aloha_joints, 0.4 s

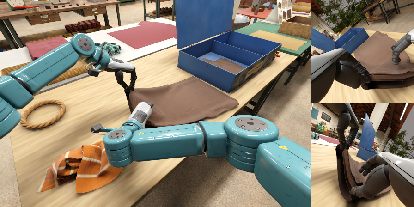R joints 81 -3 -96 88 3 -106 125, 576 54 66, 58 7 -81, 71 -52 47, 45, tips 15 16 125, 21 76 126, 4 76 125. L joints 91 22 -69 51 101 -62 -36, 678 97 122, -2 -17 -98, -52 84 -14, 0, tips 16 -36 125, 21 -49 125, 3 -47 122. Torso joints 221. Base. Head 0 42. Camera 188 0 481, 74 0 -67, 0 -100 0
[1.589, 0.376, -1.198, 0.894, 1.769, -1.085, -0.631, 0.00, 0.016, -0.036, 0.125, 0.021, -0.049, 0.125, 0.003, -0.047, 0.122, 1.409, -0.056, -1.683, 1.533, 0.054, -1.847, 2.185, 0.47, 0.015, 0.016, 0.125, 0.021, 0.076, 0.126, 0.004, 0.076, 0.125, 0.221, 0.000, 0.000, 0.000, 0.000, 0.735]

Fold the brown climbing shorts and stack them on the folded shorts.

[1.587, 0.377, -1.199, 0.896, 1.769, -1.083, -0.631, 0.00, 0.021, -0.078, 0.101, 0.017, -0.020, 0.108, 0.005, -0.039, 0.118, 1.354, -0.062, -1.640, 1.530, -0.012, -1.856, 2.140, 0.57, 0.015, 0.012, 0.124, 0.021, 0.081, 0.126, 0.004, 0.081, 0.125, 0.221, 0.000, 0.000, 0.000, 0.000, 0.738]
